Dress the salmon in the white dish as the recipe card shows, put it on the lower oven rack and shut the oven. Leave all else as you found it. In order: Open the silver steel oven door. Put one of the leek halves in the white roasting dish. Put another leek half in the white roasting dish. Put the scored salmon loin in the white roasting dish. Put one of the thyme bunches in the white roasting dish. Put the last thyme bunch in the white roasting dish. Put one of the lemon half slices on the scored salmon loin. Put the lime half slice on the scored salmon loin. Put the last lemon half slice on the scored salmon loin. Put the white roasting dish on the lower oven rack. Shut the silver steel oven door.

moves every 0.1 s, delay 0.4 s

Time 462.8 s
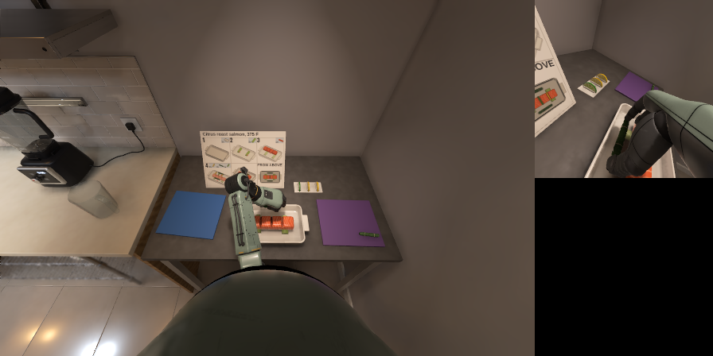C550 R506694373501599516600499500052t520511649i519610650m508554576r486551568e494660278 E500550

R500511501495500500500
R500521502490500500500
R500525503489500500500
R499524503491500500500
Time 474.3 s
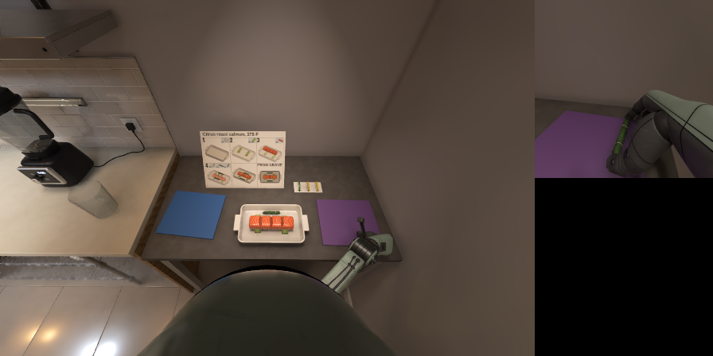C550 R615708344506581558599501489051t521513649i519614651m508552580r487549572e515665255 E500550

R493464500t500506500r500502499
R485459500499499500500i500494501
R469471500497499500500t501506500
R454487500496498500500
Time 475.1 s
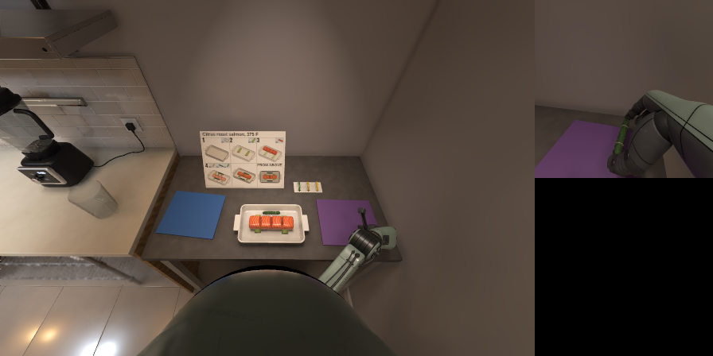C550 R607692344507582557599500489052t520514649i519614651m508554576r486552567e511665253 E500550

R446501500496497501500
R446500500496497501500
R446500499496498501500
R446501499496498502500
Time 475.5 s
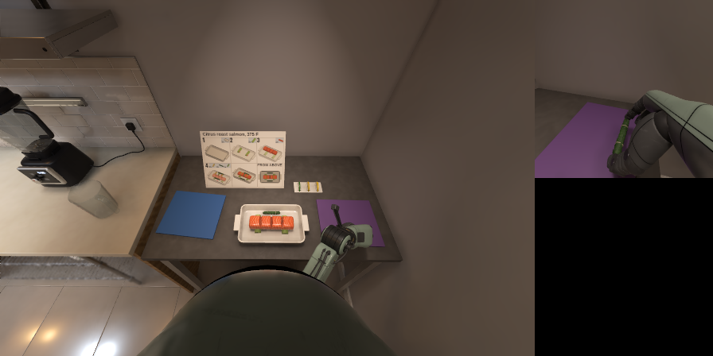C550 R584690343506585552600499491051t520514649i520614651m508554576r486552567e502666244 E500550

R446501500496497502500
R446501500496497501500
R446500500496497501500t501507499i499495500
R446500499496497502500
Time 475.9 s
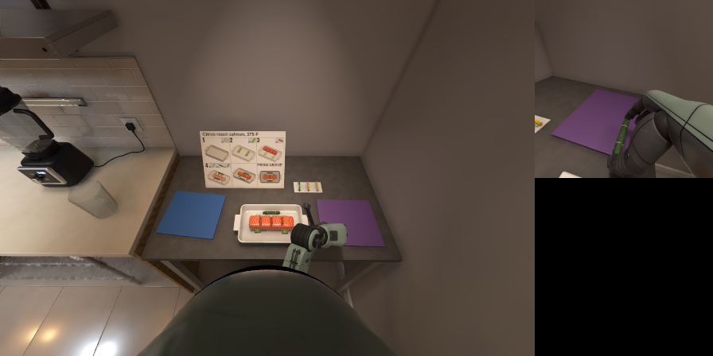C550 R560690342505588547600498493051t520514649i520614651m508554576r486552567e499666236 E500550

R446501499496498502500
R446501500496498502500t501507500i500493501
R448501500495498502500
R452502500495498501500
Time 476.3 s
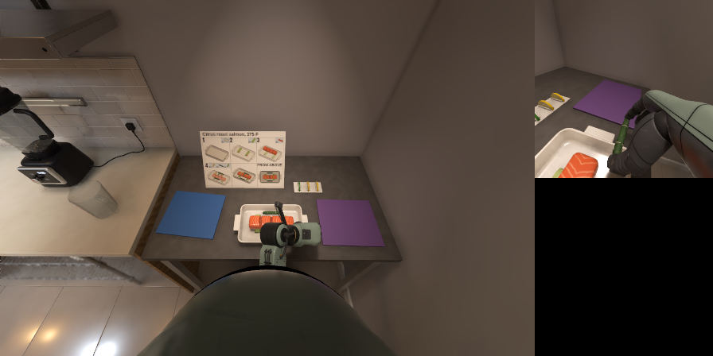C550 R537690341503591542600498496051t520514649i519614651m508554576r486552567e501666232 E500550

R467508500497498501500
R484515500
R495511500
hold
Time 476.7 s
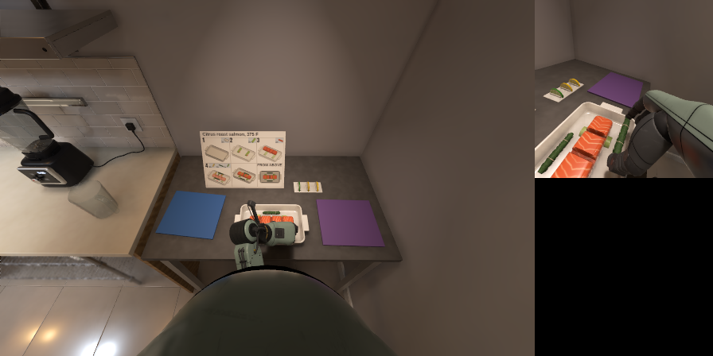C550 R513690340502593537600499498050t521515649i518614651m508554576r486552567e504666237 E500550

hold
hold
hold
R500511501495499501500
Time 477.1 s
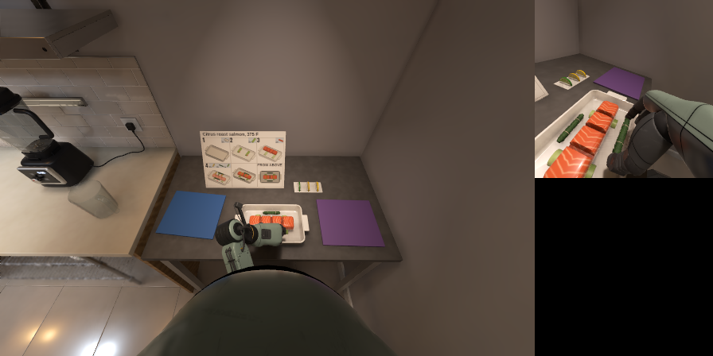C550 R504695340501594535600499499050t521515649i518614651m508554576r486552567e504666240 E500550

R500521502490499501500t499507500i501493501
R500524503489500500500
R500523503491500499500
R500519501495500500500
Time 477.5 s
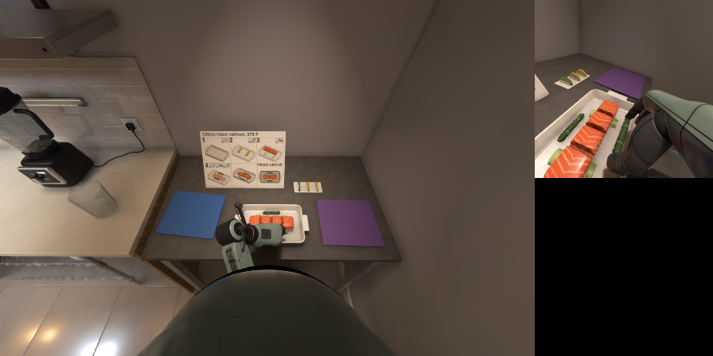C550 R504695340500594534600500500050t521515649i518614651m508554576r486552567e504666240 E500550

R500513500
R500506499500500500500
hold
hold
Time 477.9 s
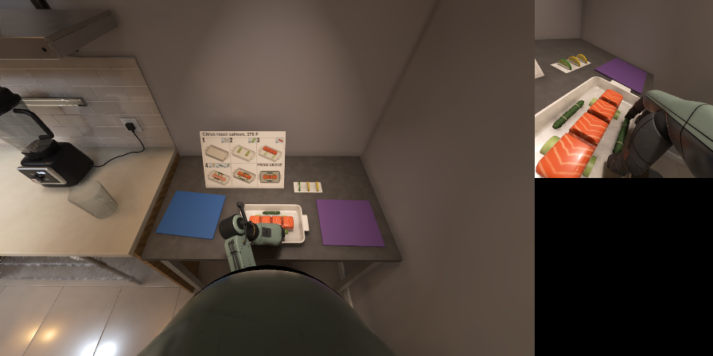C550 R504705341500598520600500500050t520515649i519613651m508554576r486552567e501666245 E500550

hold
Rt500504500i500497501
Rt499500500i500499500
Rt500499500i500501500
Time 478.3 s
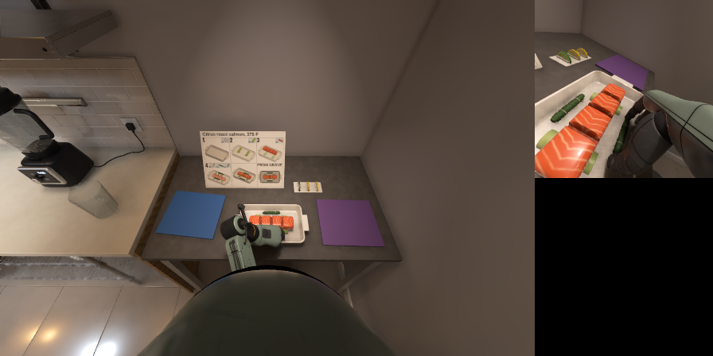C550 R504709341500598519600500500050t520515649i519614651m508554576r486552567e501666245 E500550

Rt500499500
Rt500499500i500501500
Rt500499500i500501500
Rt500494500i500504499m500500501r500500501
Rt500489500i501507499m500499506r500498505
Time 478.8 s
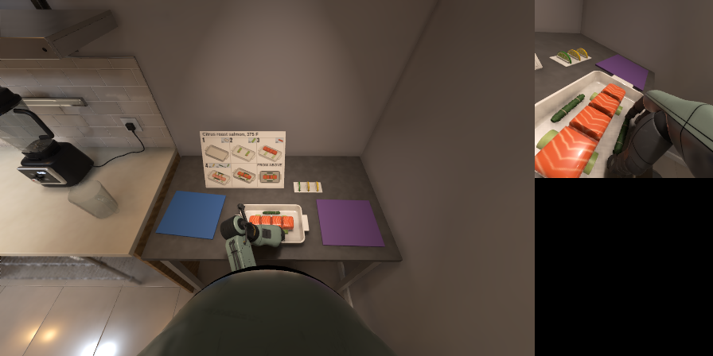C550 R504708341500598519600500500053t520513649i519615650m508554576r486552567e501666245 E500550

Rt500486500m500500507r500499506
Rt499488499m500500507r500499506
Rm500500504r500499506
Rt500497500i500499501m500500504r500498505
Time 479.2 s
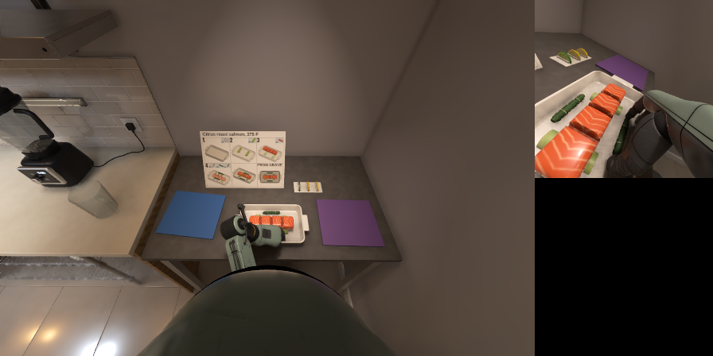C550 R504708341500598519600500500058t520510649i519618650m508554576r486552568e501666245 E500550

R500495500i499498501m500500505r500498505
R500485500501500500500i499497501m500500505
R500476499504500500500i500497501m500499504
R500469498509500500500
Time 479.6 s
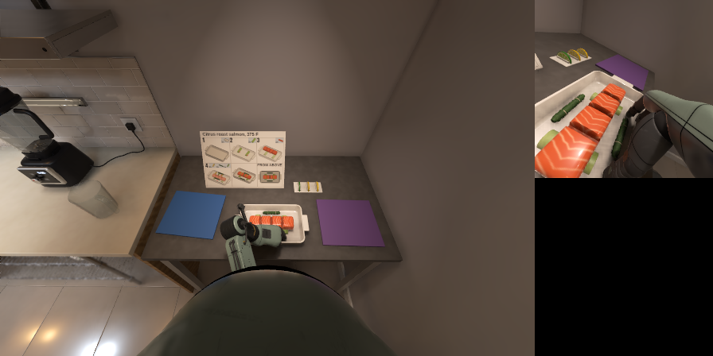C550 R504708341500598519600500500073t519496648i520623649m508554584r487550576e501666245 E500550

R500469498511500500500i500497500m500499500
R500476498510500500500i500497500
R501485499507500500500
R500494500
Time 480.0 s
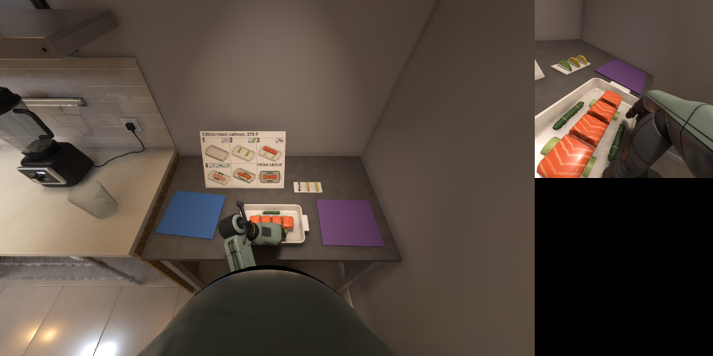C550 R504700341500597524600500500072t520496649i519620650m508553590r487548580e501666245 E500550

hold
hold
hold
R503494502504500500500t500502500i500497500
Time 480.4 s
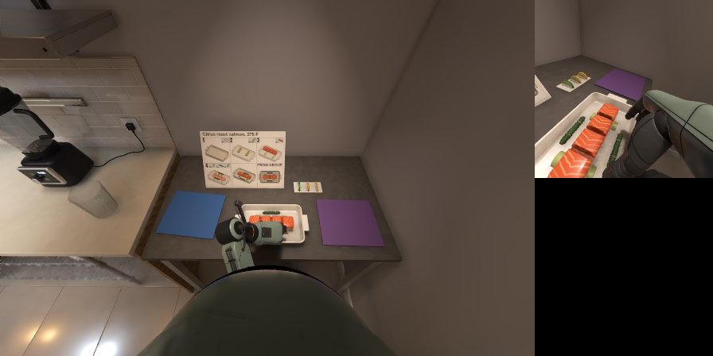C550 R504691341499593536600500500070t520496649i520617650m508552590r487548580e503666240 E500550

R508490506507500500500t500506500i500494500
R519493517506501500500t500509500i500491500
R530498529504501500500t500510500i500490500
R535500536503500499500t500510500i500489500
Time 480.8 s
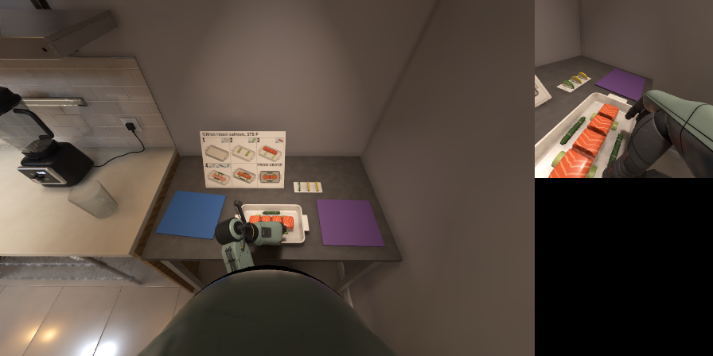C550 R504691341499593536600500500070t520496649i520617650m508552590r487548580e503666240 E500550

R536500537504500499500t500510500i500489500
R536500536504500500500t500509500i500489500
R537500535504500499500t500509500i500489500
R537500535504501499500t500509500i500489500
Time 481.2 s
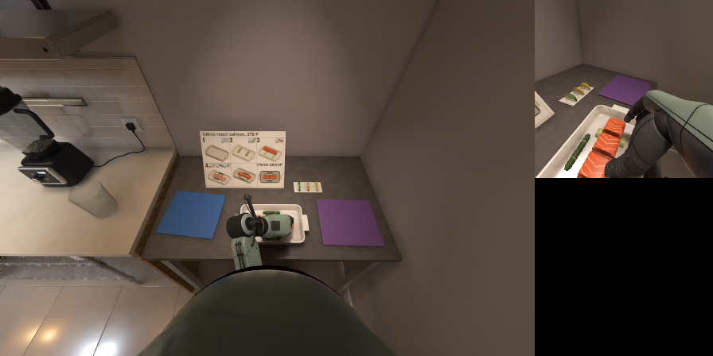C550 R514688351499590544600501500054t520506649i520605650m508552590r487548580e502666242 E500550

R537500536504501499500t499509500i500489500
R537500537504500499500t500510500i500494500
R536500537504500499500t500510500i501494500
R537500536504501499500t501502499i501494499r500500499
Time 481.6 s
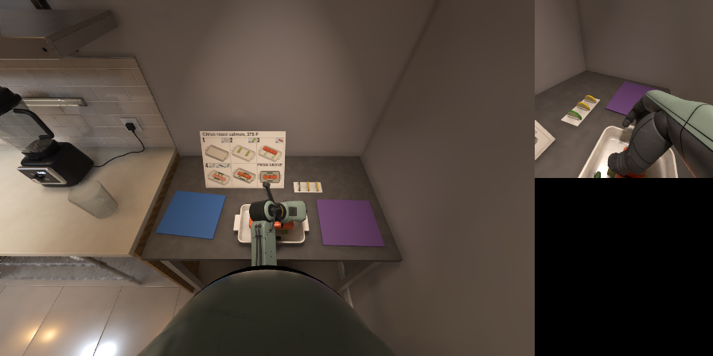C550 R530688367499588548600501500036t520517649i520592650m508552590r487548580e501666252 E500550

R537500536504501500500t500500499i500498500r500500501
R537500536504500500500t500502500i500499500r500500501
R536501536504500499500t500503500i500499500r500500501
R533505533504501499500t500507499i500494498m500500498r500500497
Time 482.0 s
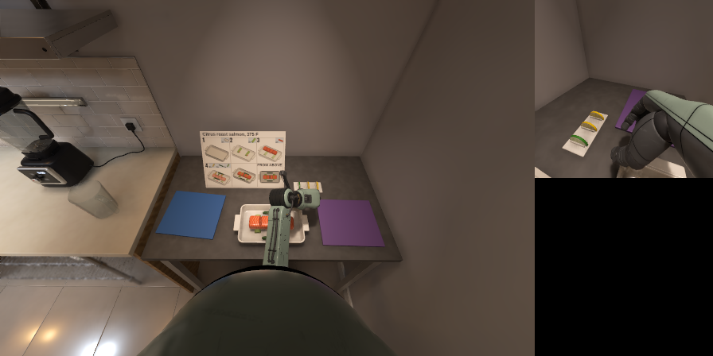C550 R546688383500585553600500500020t519528649i520583650m508552589r487548580e504664265 E500550

R527511528t500501500i499500500m500501500r500500499
R516517516502500500500t499501500m500500501
R505519504
R500513499i500501500
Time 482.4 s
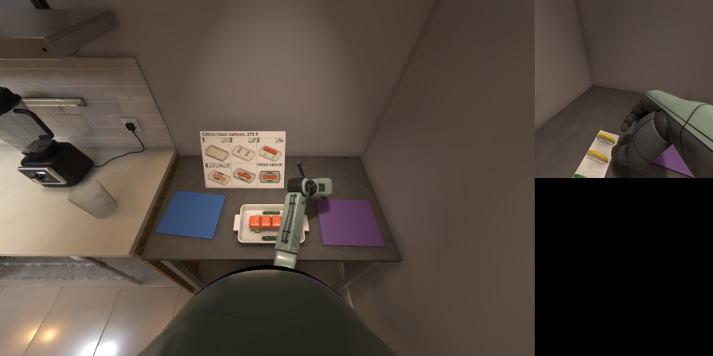C550 R562689400500582557600500500017t520530649i521580650m508552589r487548580e510659279 E500550

hold
R499501500
hold
hold
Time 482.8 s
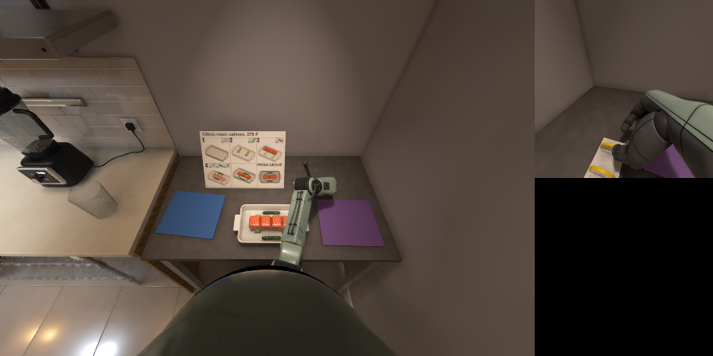C550 R568696405499581559600501500016t519532648i520581650m508552590r487548579e514656286 E500550

hold
R499506504t500501500i500499500
R499513510
R500518513t501504499i501496499m500500498r500500499
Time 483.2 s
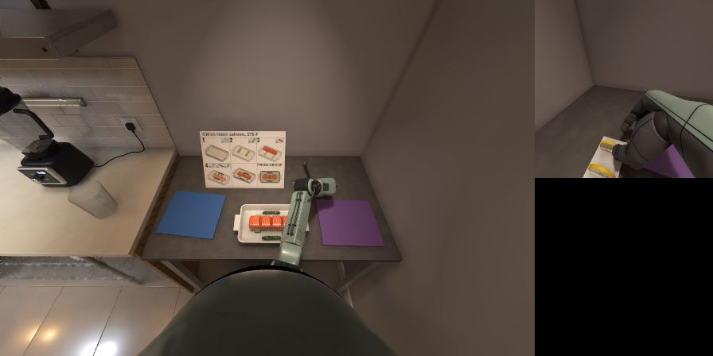C550 R568696405500581559600500500016t519532648i520581650m508552590r487548579e514657286 E500550

R500518513t500501500i500499500m499500500r500500501
R500515510t500499500
R500510508t500502500i500498500m500500499r500500499
R499506504t501507499i501493499m501500496r500500496
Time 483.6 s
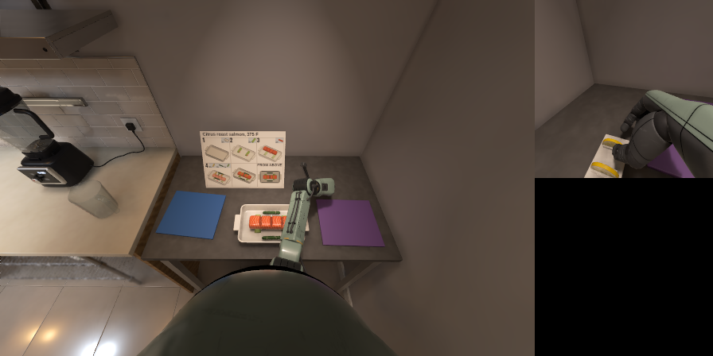C550 R568700408500581559600500500015t519533648i520580650m508552590r487548579e514656288 E500550

Rt500502500i500498500m500501500r501500500
R500499500t500501500i500499500m500500501r500500501
Rt500503499i500496499m499500500r500501500
Rt500499500i499500500m500500501r499500501
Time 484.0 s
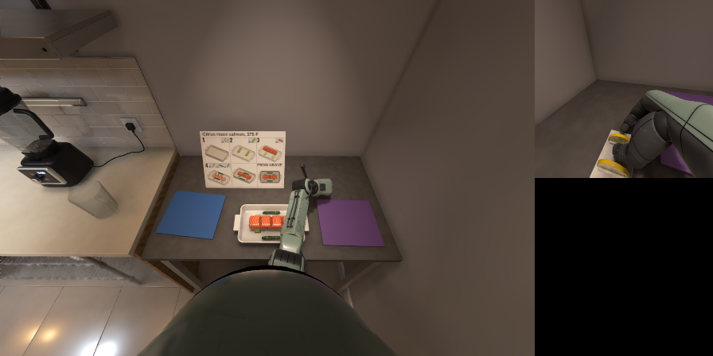C550 R567706413500581559600500500012t519534648i521578650m508552589r487548579e515653293 E500550

Rt500502500i500497500m500500499r500500499
Rt500499501i500501501m500500502r500499502
Rt499502501i500497501r500500501
Rt499502501i500497501
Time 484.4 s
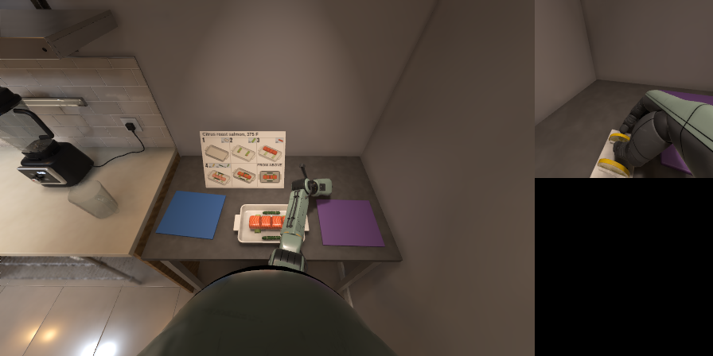C550 R567706413500581559600500500006t520538648i521573649m508552588r487549578e515653293 E500550

Rt500504500i501495500
Rt500505500i501494500
Rt500505500i501494500
Rt500504500i500494500
Rt500504500i500495499
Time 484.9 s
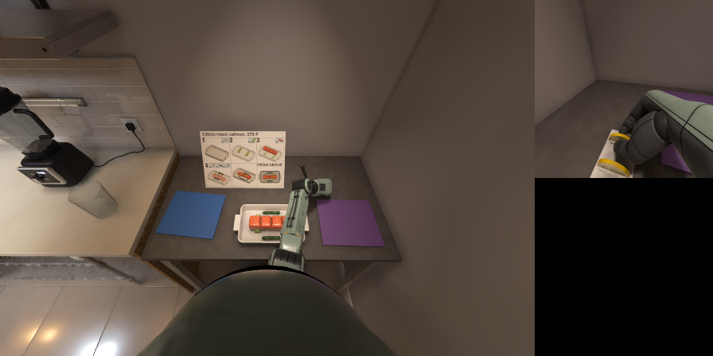C550 R567706413500581559600500500004t519539649i521571651m508552589r487548580e515653293 E500550

Rt500503499
Rt501507498i502493497m500500497r500500497
Rt501508497i502492497m500500496r500500496
Rt501509497i502490497
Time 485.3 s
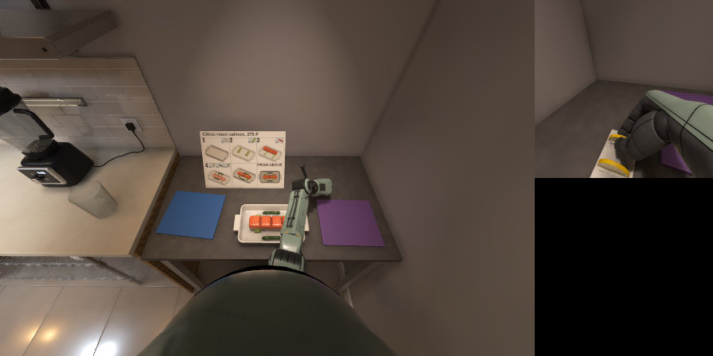C550 R567706413500581559600500500000t519544649i522566651m508552590r486548580e515653293 E500550

Rm500500496r500500496
Rm500500496
Rr500500497
Ri501491497m501500496r500501497
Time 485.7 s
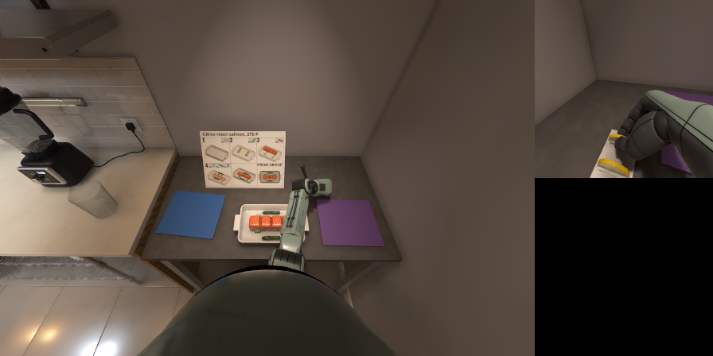C550 R567706413500581559600500500000t520545649i523565650m508552586r486549577e515653293 E500550

hold
R500494500m500500496r500501497
R500484500
R500472499t501508498m500501497r500501497
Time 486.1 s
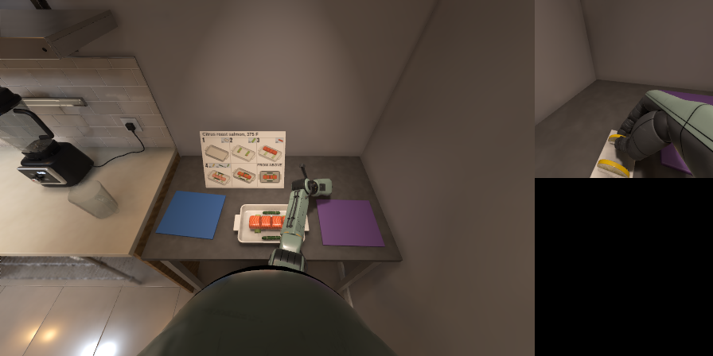C550 R567706413500581559600500500000t520545648i523565651m508552582r487549573e515653293 E500550

R499461498
R492462491
R481472478499501500500m500501499r500501499
R472486468499502500500
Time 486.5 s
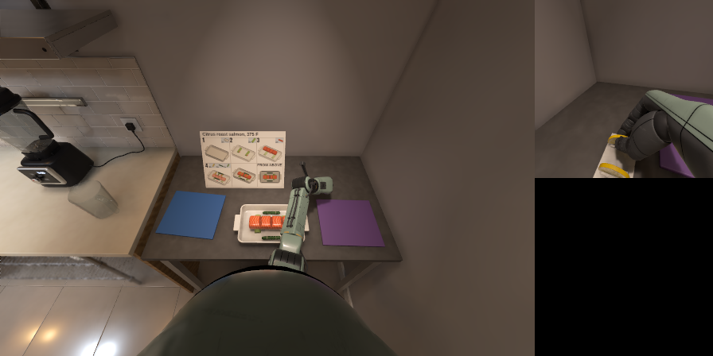C550 R567702413500581559600500500000t519545648i522565651m508552578r486550570e515653293 E500550

R468495463500503500500
R467500461500503500500
R468502461500502500500
R468502462500502500500
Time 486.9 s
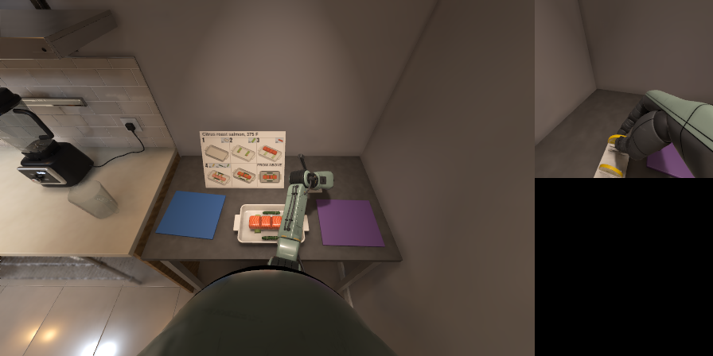C550 R562687406501581559600500499000t519545649i522565651m508554576r486551568e512656288 E500550

R467502462499502500500
R467502461499502501500
R467502461500502501500
R468502462500502500500
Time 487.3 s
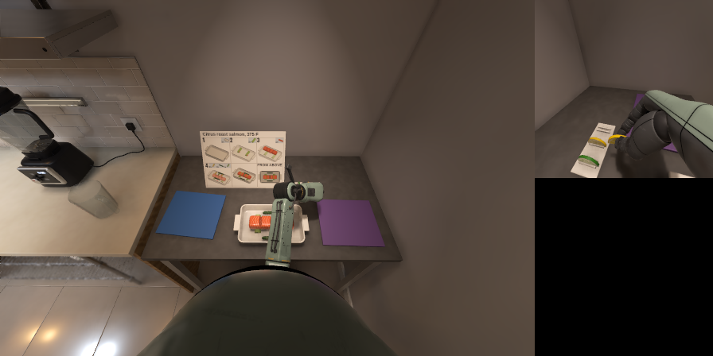C550 R548687389503581559600500495000t519545649i522565651m508554576r486551567e506662272 E500550

R468502462499503500500
R468502462
R469502464499502501500
R476506472
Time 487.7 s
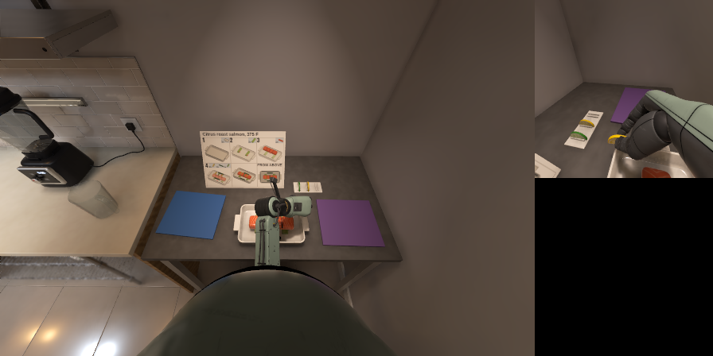C550 R534687372505581559600500491000t519545649i522565651m508554576r486551567e502665256 E500550

R487512484
R495512494
R499507499
R499502500
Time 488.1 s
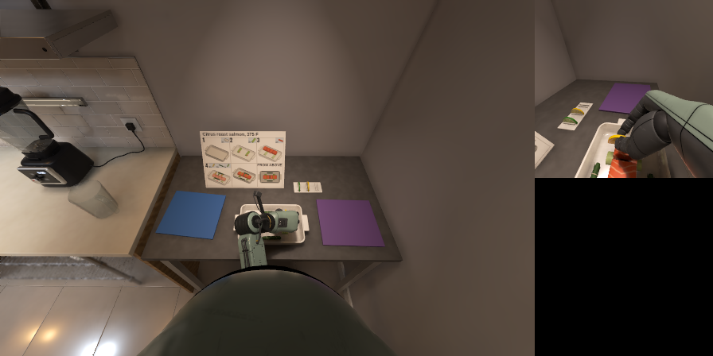C550 R520687356507581558599500487000t519545649i522565651m508554576r486551567e502666243 E500550

hold
hold
hold
hold
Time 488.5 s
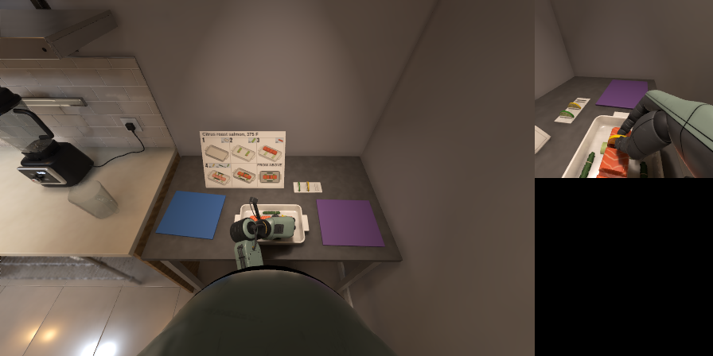C550 R518691353507581558599500487000t519545649i522565651m508554576r486551567e503666239 E500550

R500501503500501501500
R500503505500501502500
R501505505500501502500
R501505504500501502500
R500506502
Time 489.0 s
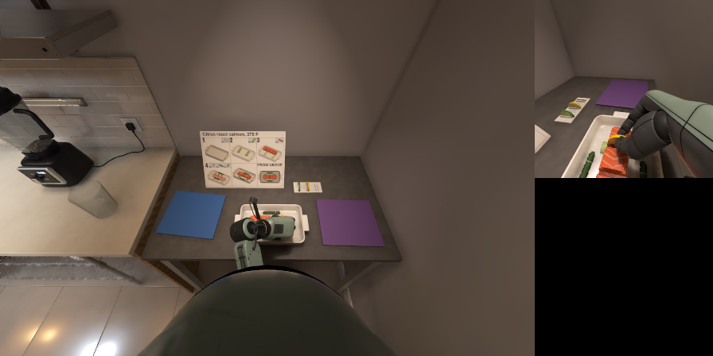C550 R518691353507581558599501487000t519545649i522565651m508554576r486551567e503666239 E500550

R500507500
R500507499
R500506500
hold
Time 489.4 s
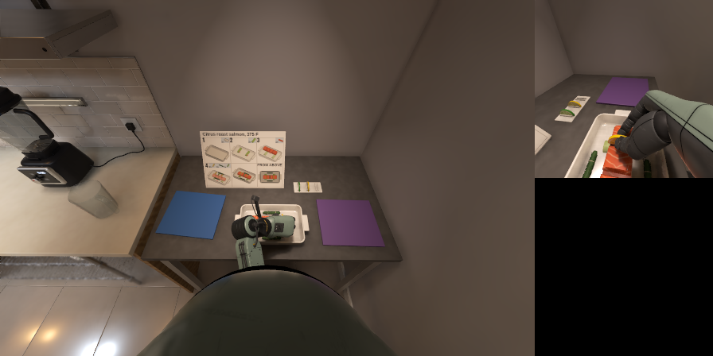C550 R518693355505581558599504486000t519545649i522565651m508554576r486551567e502666241 E500550

R500501500
hold
hold
Rt502506498i501493498
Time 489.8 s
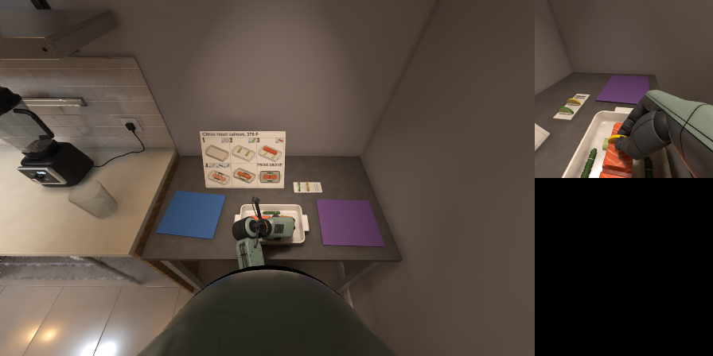C550 R518696355505581558599504486000t519545649i522565651m508554576r486551567e503666241 E500550

Rt500502499i500498499
Rt500499500i500501500
hold
Rt500499500i500501500
Rt500499500
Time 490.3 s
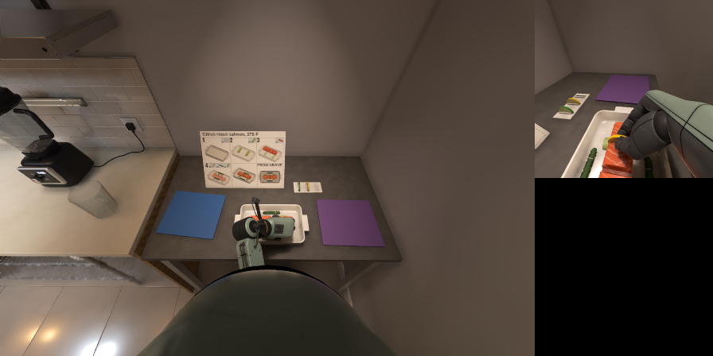C550 R518696355505581558599504486000t520545649i522565651m508554576r486551567e503666241 E500550

Rt500497500i499503500
Rt500493500i499508499m500499503r500499503
Rt501492500i499509499m500498505r500497507
Rt500495500m500499509r500497508
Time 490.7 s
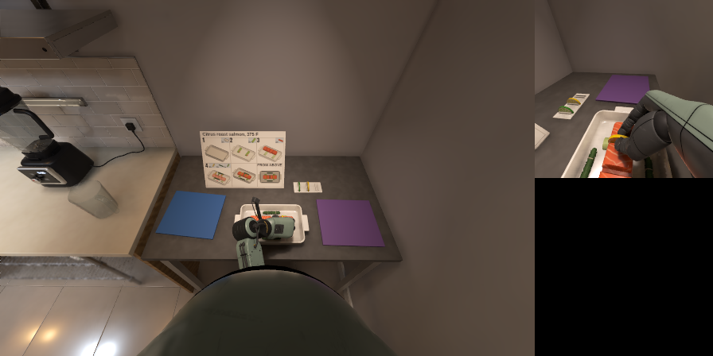C550 R518696355505581558599504486000t519543649i522567651m508554576r486551567e503666241 E500550

Rt500499500m500500505r500498508
Rm500500503r500500505
R500498500m500500503r500500504
R500491500
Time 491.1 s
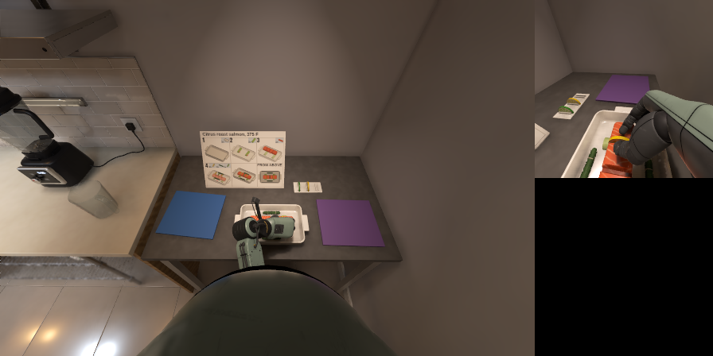C550 R518696355505581558599504486008t519536649i521574650m508553580r486549572e503666241 E500550

R500483500r500500501
R500480500m499500503
R500483500
R500490500
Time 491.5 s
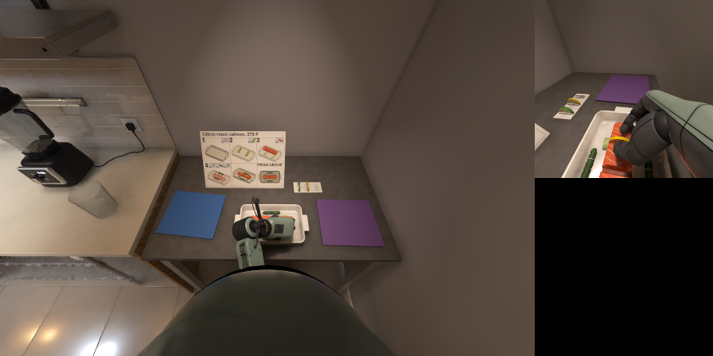C550 R518695355505581558599504486009t519536649i521576650m508552585r486548579e503666241 E500550

Rm500500501
Rm500500501
hold
R501500502t500497500i499502500
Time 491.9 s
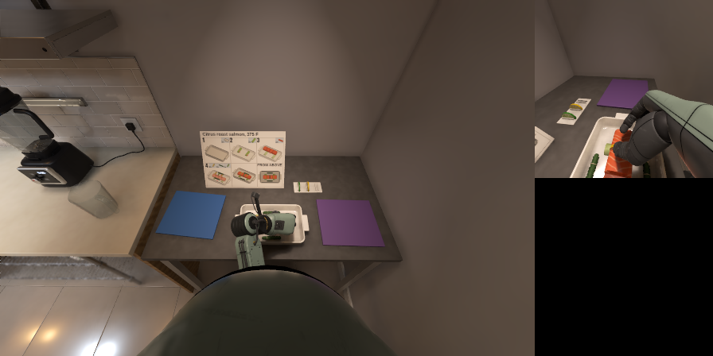C550 R518688355505581558599504486009t519536649i521576650m508552588r486548579e502666242 E500550

R505500510500499500500t500495500i499504500
R510500519500498499500i499504500
R516501529500498499500
R519501538500497499500
R522500542500497499500
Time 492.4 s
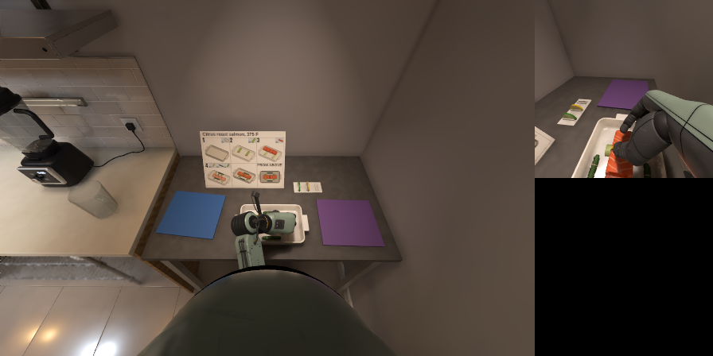C550 R518687356505581558599504486011t519535649i521577650m508552589r486548580e502666243 E500550

R523500543501497499500
R523500543501496499500
R523500542500496499500
R523500543500497499500
